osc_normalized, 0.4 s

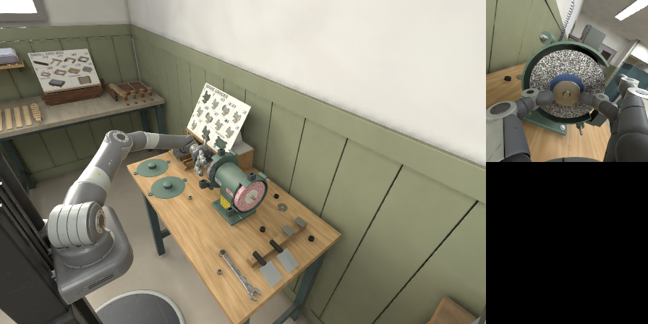R 634 148 169, 7 -100 1, -92 -6 39, 41, tips 0 -34 158, 30 95 176, 0 30 160, -30 94 176. Base. Camera 125 -645 882, 52 62 -58, 79 -61 5

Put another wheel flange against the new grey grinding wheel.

[0.005, -0.069, 0.000, 0.000, 0.000, 0.000, 0.65, 0.000, 0.000, 0.000, 0.000, 0.000, 0.000, 0.000, 0.000, 0.000, 0.000, 0.000, 0.000, 0.000, 0.000, 0.000]
